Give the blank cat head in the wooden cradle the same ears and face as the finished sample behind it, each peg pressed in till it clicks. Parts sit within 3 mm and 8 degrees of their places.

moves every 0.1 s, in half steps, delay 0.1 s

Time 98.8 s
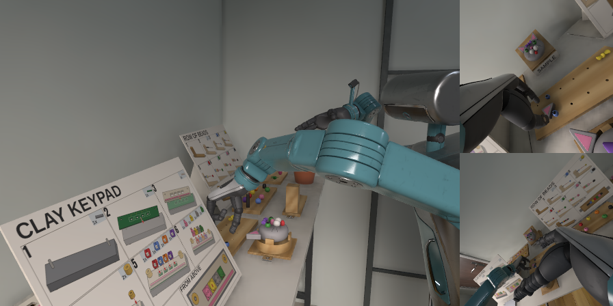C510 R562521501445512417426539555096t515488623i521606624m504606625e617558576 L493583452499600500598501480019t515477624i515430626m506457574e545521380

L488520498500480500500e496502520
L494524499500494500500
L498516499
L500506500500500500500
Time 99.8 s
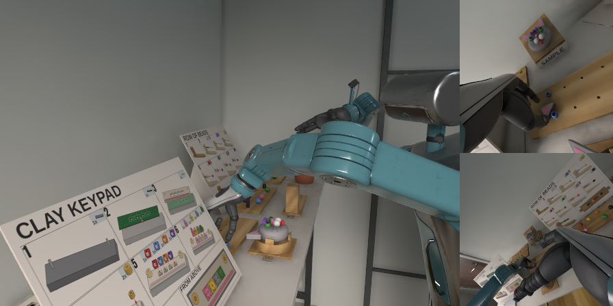C510 R562521501445511417426539555096t515488623i521606624m504606625e616558576 L491588452500600500599500489019t515477624i515430626m506457574e544523382

L500516500
L500514500
L500512500
L500508500
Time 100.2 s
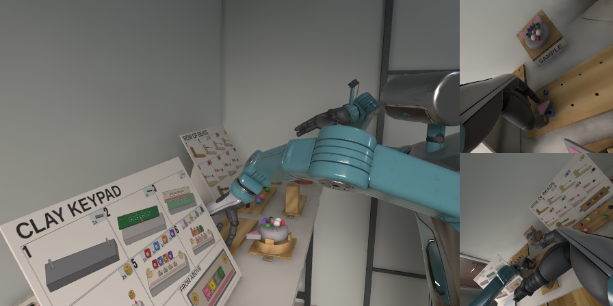C510 R562521501445512417426539555096t515488623i521606624m504606625e616558576 L491591452500600500599500489019t515477624i515430626m506457574e543524383

hold
hold
hold
Lt500496500i500505500
hold
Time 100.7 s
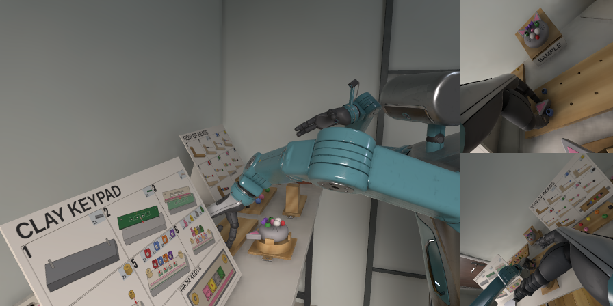C510 R562521501445511417426539555096t515488623i521606624m504606625e616558576 L491592452500600500599500489019t515477624i515430626m506457574e543525383

Lt500496500i500506500
Lt500496500i500506500
Lt500498500i500503499
Lt500497499i500504498m500500498
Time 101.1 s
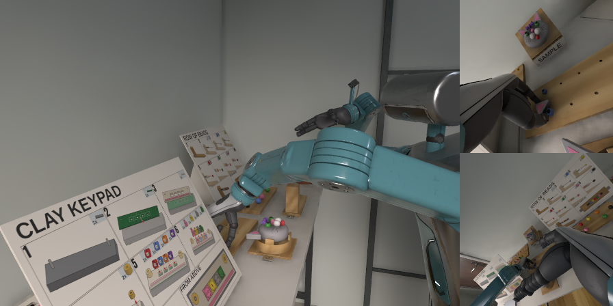C510 R562521501445511417426539555096t515488623i521606624m504606625e616558576 L491592452500600500599500489014t515474624i515434626m506457574e543525383

Lm500500497
Lt500494499i500505499m500500497
L500494500m500500497
L500486500
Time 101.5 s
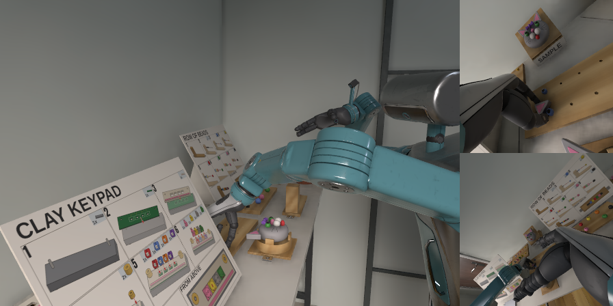C510 R562521501445511417426539555096t515488623i521606624m504606625e616558576 L491592452500600500599500489013t515474624i515435625m506456571e543524383

L502478501i501506499m500500497
L504474502
L511478510500494500500
L520486522500482500500e504480536
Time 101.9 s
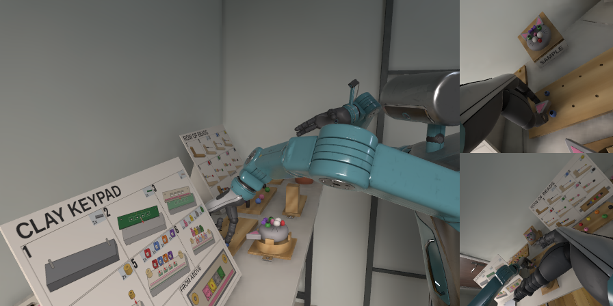C510 R562521501445511417426539555096t515488623i521606624m504606625e616558576 L492587452500600500599500489013t515474624i515435626m506456568e544522383

L531494532498472499500t501494499m500500499
L537496538500466500500
L539498541500464500500
L540496544500464500500
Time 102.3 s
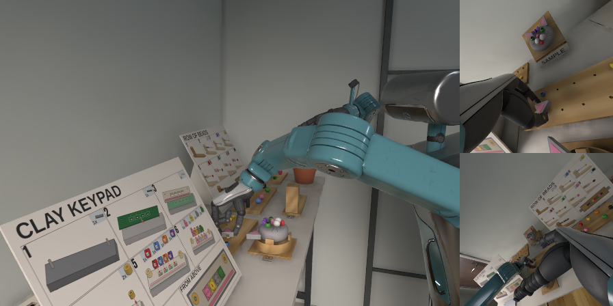C510 R562521501445511417426539555096t515488623i521606624m504606625e617558576 L498586459500600500599500510013t515474624i515435626m506456567e545519395

L543496543498464499500t500493499m500500499
L541498542498464499500i501507499
L539498541500464500500
L539498541500464500500i501508498e520500569
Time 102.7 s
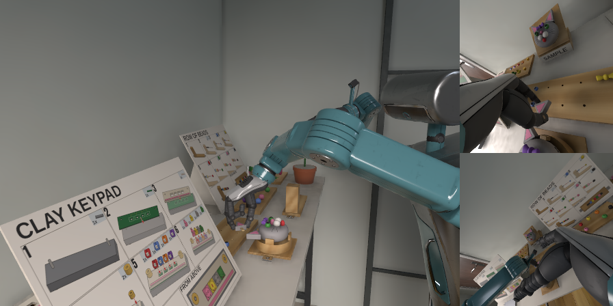C510 R562521501445512417426539555096t515488623i521606624m504606625e617558576 L507585468500600500593500536013t515473625i515435626m506456566e547519409

L537498538500468500500t501492498m500499499e518506559
L532500530499474502500e510518549
L524504515500482500500m500499498e501520528
L516508499e498508504
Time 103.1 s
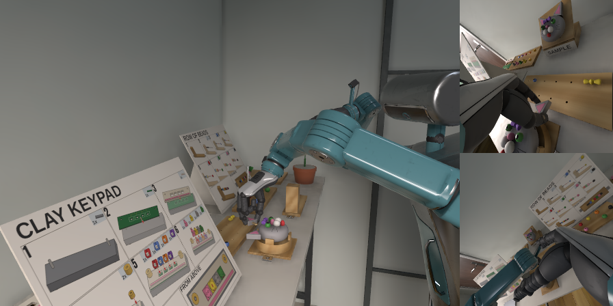C510 R562521501445511417426539555096t515488623i521606624m504606625e616558576 L514585475500600499583501556013t515473624i515435626m507455566e549522420

L510508494e497502494
Le497502494
L501502498
hold
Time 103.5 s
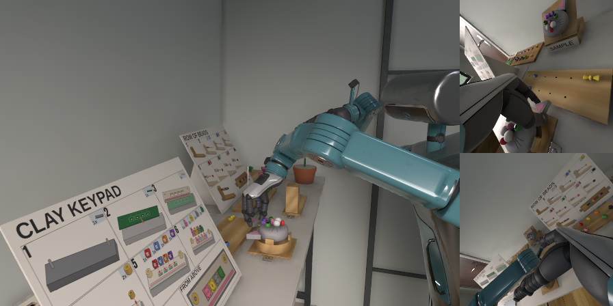C510 R563521501445512417426539555096t515488623i521606624m504606625e616558576 L516586475500600500582500557013t515473624i515435626m507455564e549522419

hold
hold
L500502500
hold
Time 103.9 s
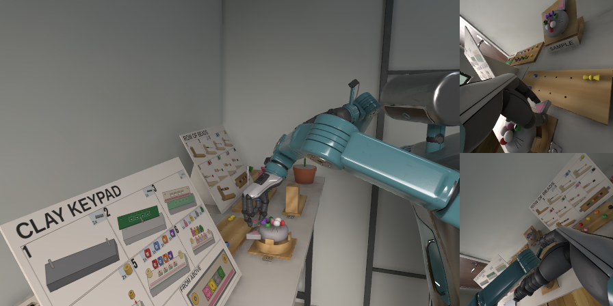C510 R562521501445511417426539555096t515488623i521606624m504606625e616558576 L516586474500600500582500557013t515473624i515435626m507455564e549522419

hold
L502500501501490503500e498510504
L504502502502482505500e496520507
L504502500503486504500
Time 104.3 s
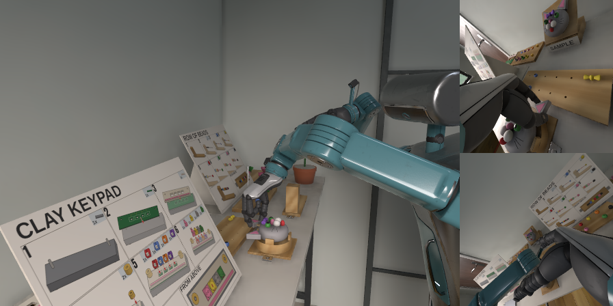C510 R562521501445511417426539555096t515488623i521606624m504606625e616558576 L516586474499600500579501561013t515473624i515435626m507455564e548524419

hold
hold
L503500499
L504500497
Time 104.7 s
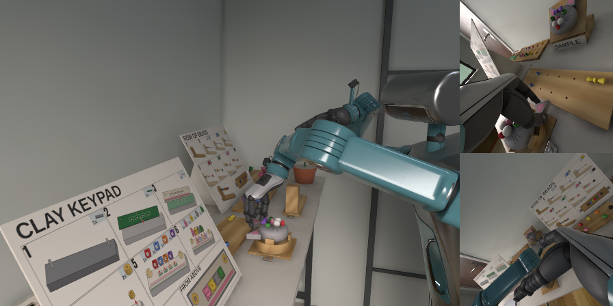C510 R562521501445511417426539555096t515488623i521606624m504606625e617558576 L517586474498600501577501564013t515473624i515435626m507455564e548525419

L505500496e502492496
L503500495e503490499
L503500495
L502500496
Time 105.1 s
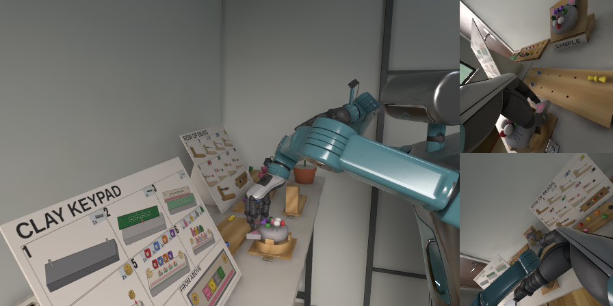C510 R562521501445511417426539555096t515488623i521606624m504606625e617558576 L518586474498600501577501564013t515473624i515435626m507455564e548524419

hold
hold
L500500500
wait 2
L505500496
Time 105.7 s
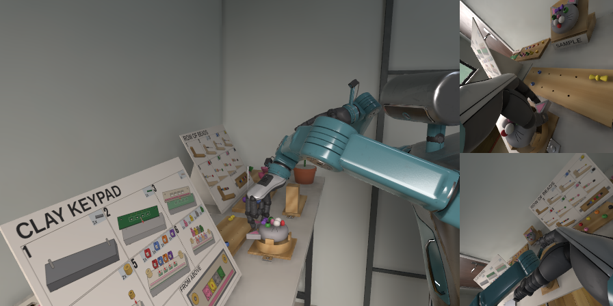C510 R562521501445511417426539555096t515488623i521606624m504606625e617558576 L518586473498600501577501564013t515473624i515435626m507455564e548523418

L506500492
L506500492
L506500492
L506500492
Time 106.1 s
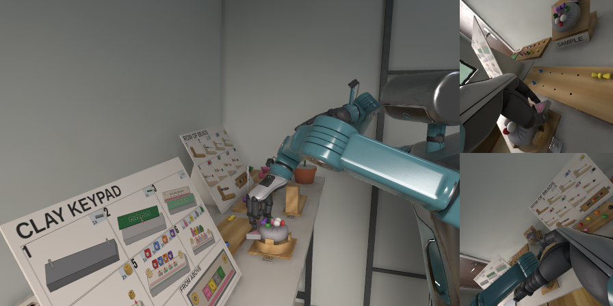C510 R562521501445511417426539555096t515488623i521606624m504606625e617558576 L519586472498600501577501564013t515473624i515435626m507455564e548523417

L506500494
L505500496
hold
hold
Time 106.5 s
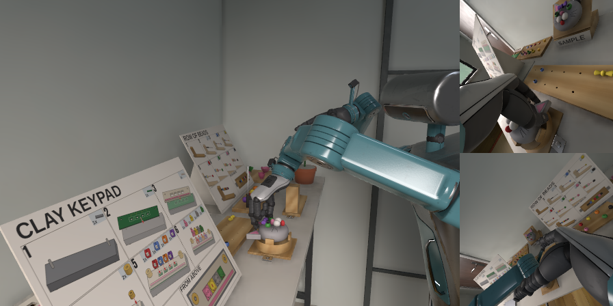C510 R562521501445511417426539555096t515488623i521606624m504606625e617558576 L520586471498600501577501564013t515473624i515435626m507455564e548522416

L501500498
hold
hold
hold
Lt500496499i500504499
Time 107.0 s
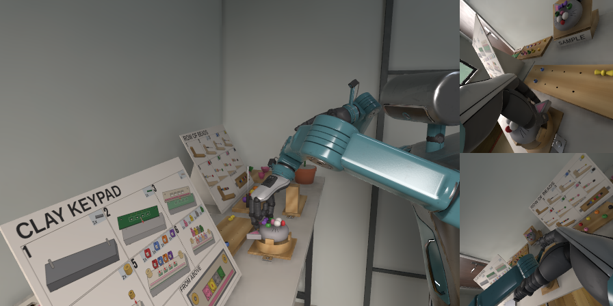C510 R562521501445511417426539555096t515488623i521606624m504606625e617558576 L520586471498600501577501564013t516473624i515435626m507455564e548522416

Lt499500500i500501500
Lt500501500i500499500
Lt500501500i500498500
Lt500502500i500497500
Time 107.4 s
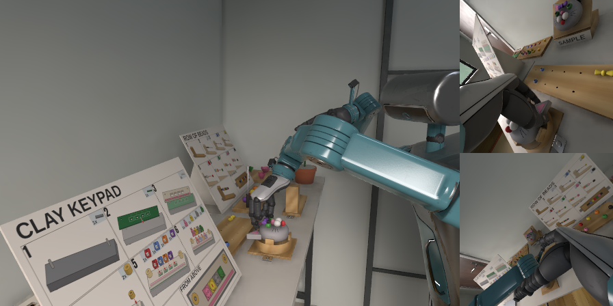C510 R562521501445511417426539555096t515488623i521606624m504606625e617558576 L520586471498600501577501564015t516475625i515434626m507455564e548522416

Lt500503500i500497500
Li500496500
Lt500501500
Lt500499500
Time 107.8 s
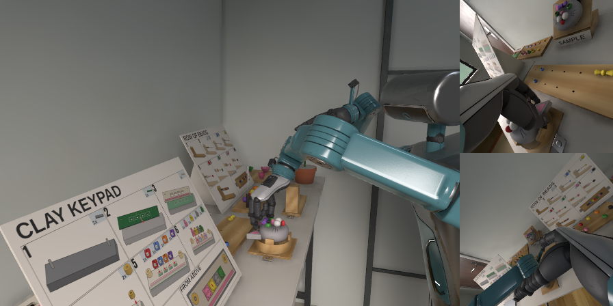C510 R562521501445511417426539555096t515488623i521606624m504606625e617558576 L520586470498600501577501564019t515478625i516431626m507455564e548522416

Li500498500
hold
L499500502
L496498503
L495494504m500500501
L494486506i500501500m500501505
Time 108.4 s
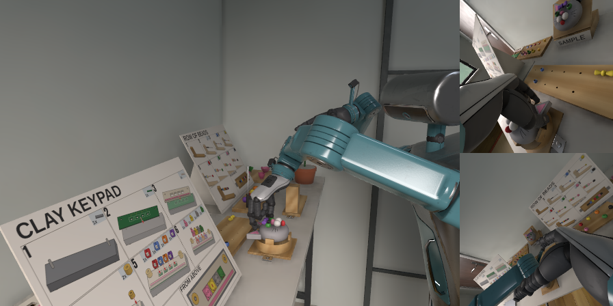C510 R562521501445511417426539555096t515488623i521606624m504606625e617558576 L520586471498600501577501564019t516476625i516429626m507455564e548522416

L496476507t500499500m500500506
L498470504500502500500m500500506
L497466501m500501505
L497468494500510500500m500500502
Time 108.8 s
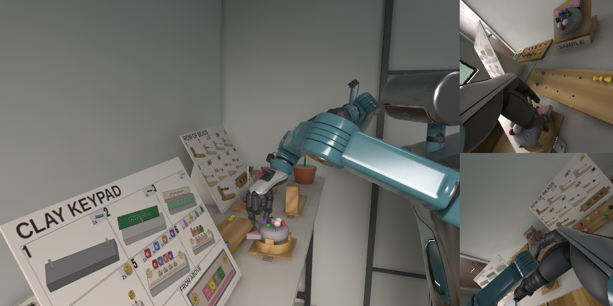C510 R562521501445511417426539555096t515488623i521606624m504606625e617558576 L519581472498600501577501563018t516476625i516430626m507456571e549520416

L499474484497524501500m500500502
L500478475496534500500m500500502
L502478471494538499500e499474447
L502480470493538501500
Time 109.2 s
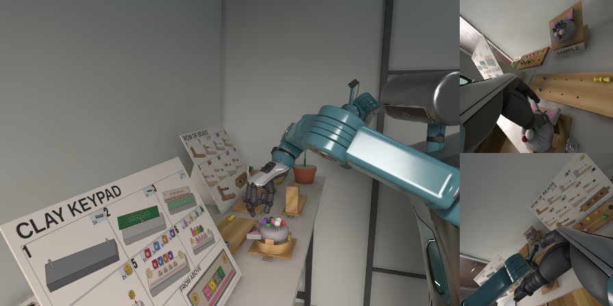C510 R562521501445511417426539555096t515488623i521606624m504606625e617558576 L519576469498600500586502551017t516476625i516430626m507456573e548517410

L501480469495536502500
L501480469496536500500
L501480469494538499500
L502480470494538499500
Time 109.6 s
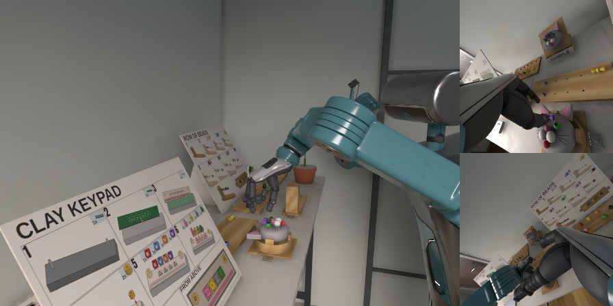C510 R562521501445511417426539554096t515488623i521606624m504606625e617558576 L519572462496600496597504526017t516476625i516430626m507456574e548513398

L502480470494538499500
L502480470496538500500e508492438
L501480469496536500500
L501480469494536499500
